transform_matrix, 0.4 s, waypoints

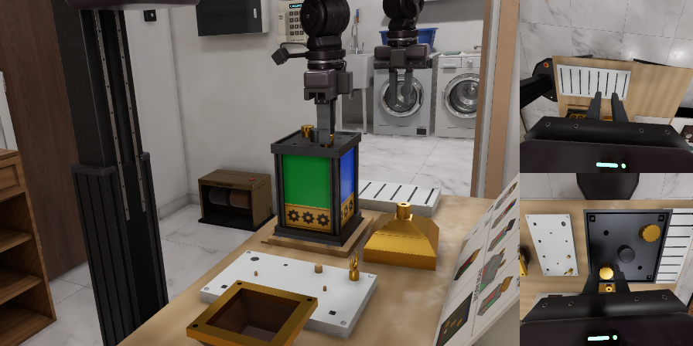R 466 -16 186, 0 0 -100, -8 100 0, 23. L 533 278 207, 0 0 -100, 100 0 0, 18. Base. Camera 758 -798 376, -47 83 -29, 88 47 -6
right matrix: -0.997 -0.079 0.001 0.466 -0.079 0.997 0.000 -0.016 -0.001 0.000 -1.000 0.186; gripper: 0.023
left matrix: 0.002 1.000 -0.002 0.533 1.000 -0.002 0.003 0.278 0.003 -0.002 -1.000 0.207; gripper: 0.018
base: 0.000 0.000 0.000

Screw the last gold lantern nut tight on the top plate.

right matrix: -0.997 -0.083 0.000 0.466 -0.083 0.997 -0.001 -0.016 0.000 -0.001 -1.000 0.185; gripper: 0.034
left matrix: 0.011 1.000 0.003 0.534 1.000 -0.011 0.001 0.277 0.001 0.003 -1.000 0.207
